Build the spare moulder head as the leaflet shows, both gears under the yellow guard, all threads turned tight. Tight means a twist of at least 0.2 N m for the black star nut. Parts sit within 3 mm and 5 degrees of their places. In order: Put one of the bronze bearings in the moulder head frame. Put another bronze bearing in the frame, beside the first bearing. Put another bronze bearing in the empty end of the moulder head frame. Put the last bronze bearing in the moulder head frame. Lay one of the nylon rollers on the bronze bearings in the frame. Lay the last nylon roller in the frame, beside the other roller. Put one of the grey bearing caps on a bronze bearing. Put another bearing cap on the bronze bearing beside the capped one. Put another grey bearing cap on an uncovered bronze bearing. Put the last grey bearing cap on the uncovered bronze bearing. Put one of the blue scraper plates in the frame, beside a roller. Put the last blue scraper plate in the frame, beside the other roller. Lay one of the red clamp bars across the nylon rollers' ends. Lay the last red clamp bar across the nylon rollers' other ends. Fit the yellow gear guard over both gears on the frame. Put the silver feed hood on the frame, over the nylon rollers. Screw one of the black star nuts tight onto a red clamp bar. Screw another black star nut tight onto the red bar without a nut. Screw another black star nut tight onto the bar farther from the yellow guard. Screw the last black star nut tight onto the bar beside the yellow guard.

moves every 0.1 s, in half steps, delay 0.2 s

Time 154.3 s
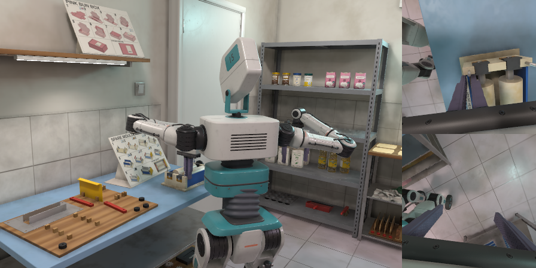C511 R634616684500600500595500532128e677581633 L487641672500600500419500559011e423561634

L493436498500496500500
L482432493500492500500
L464446482500482500500
L444468470500472500500
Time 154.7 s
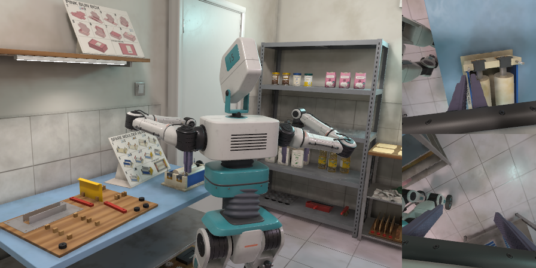C511 R634616684500600500595500532128e677581633 L486630672500600500418500557011e423557632

L424494457499464498500
L414514447497458500500
L413524438498456501500e462518388
L415524434498458501500
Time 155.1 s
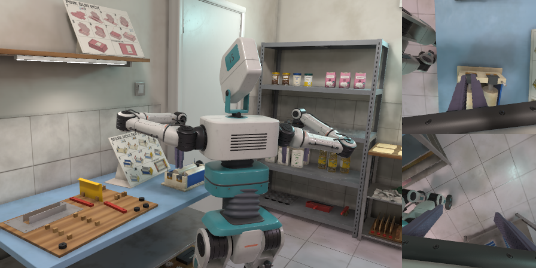C511 R634616684500600500595500532128e677581633 L472625664501600500407501538011e416556618

L415522432498460501500
L415524429498462501500
L418526426501462502500
L419524424498462501500
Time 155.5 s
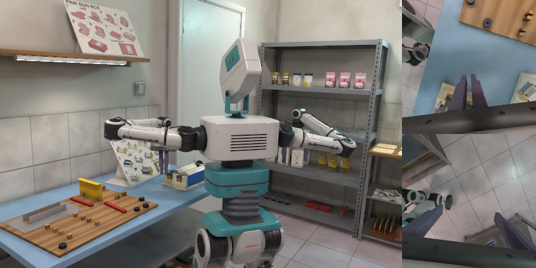C511 R634616684500600500595500532128e677582633 L454630650501600500400501507011e409561593

L420524422498462501500
L422524424498460501500
L422524421498460501500
L425524419498460501500
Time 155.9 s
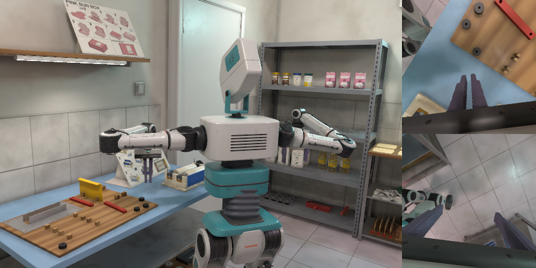C511 R634616684500600500595500532128e677582633 L434636631501600500403501474011e415570558

L428524416500460503500e558522415
L430522415500458503500e562522420
L434524414500456500500e560516434
L440524415498456501500e556510445
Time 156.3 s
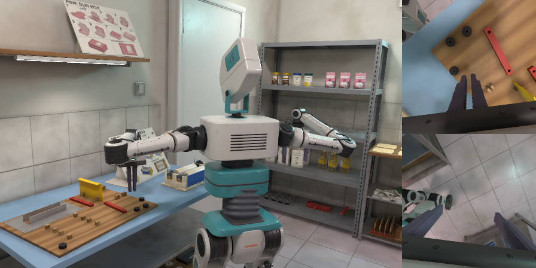C511 R634616684500600500595500532128e677581633 L420640616500600500414500450011e424573543

L454518427498460501500e545508460
L468514442498468501500e537508469
L483508468498482501500e521502481
hold
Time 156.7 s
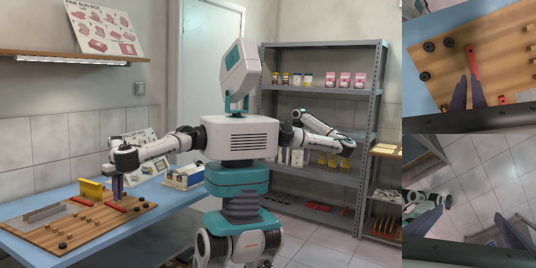C511 R634616684500600500595500532128e677581633 L408645597500600500435500424011e439577528

hold
hold
hold
hold
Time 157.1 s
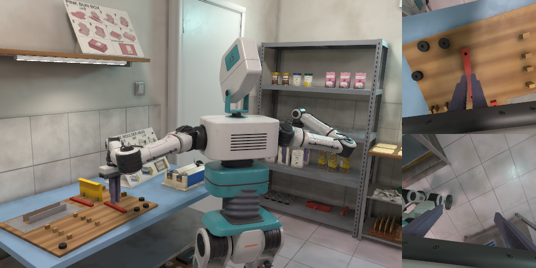C511 R634616684500600500595500532128e677581633 L407646596500600500437500422011e439577528

L500502500500500500515
L500504500
L500506500
L500506500
L500506500
L500506500
